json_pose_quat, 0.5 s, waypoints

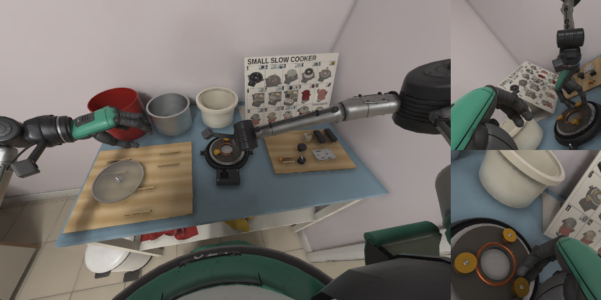R 449 -119 50, 0 0 -100, 96 -28 0, 30, tips 15 25 125, 23 69 126, 6 70 125, -10 40 61, -21 39 55. L 426 175 198, 20 -55 -81, -27 77 -58, 46, tips 15 -16 125, 24 -77 125, 6 -77 125, -10 -40 66, -21 -39 60. Base. Head -9 48. Camera 103 -12 511, 61 -10 -79, -16 -99 1
{"right": {"position": [0.449, -0.119, 0.050], "rotation": [0.002, 0.800, 0.599, -0.002], "gripper": 0.030, "thumb": [0.015, 0.025, 0.125], "index": [0.023, 0.069, 0.126], "middle": [0.006, 0.070, 0.125], "ring": [-0.010, 0.040, 0.061], "little": [-0.021, 0.039, 0.055]}, "left": {"position": [0.426, 0.175, 0.198], "rotation": [0.055, -0.159, 0.939, -0.300], "gripper": 0.046, "thumb": [0.015, -0.016, 0.125], "index": [0.024, -0.077, 0.125], "middle": [0.006, -0.077, 0.125], "ring": [-0.010, -0.040, 0.066], "little": [-0.021, -0.039, 0.060]}, "base": [0.000, 0.000, 0.000], "head": [-0.158, 0.846]}

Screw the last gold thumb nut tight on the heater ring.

{"right": {"position": [0.449, -0.122, 0.050], "rotation": [0.000, 0.431, 0.902, -0.007], "thumb": [0.015, 0.024, 0.125], "middle": [0.006, 0.069, 0.126], "ring": [-0.010, 0.040, 0.065], "little": [-0.021, 0.040, 0.059]}, "left": {"position": [0.426, 0.175, 0.197], "rotation": [0.054, -0.159, 0.940, -0.296], "thumb": [0.015, -0.015, 0.125], "middle": [0.006, -0.076, 0.125]}}
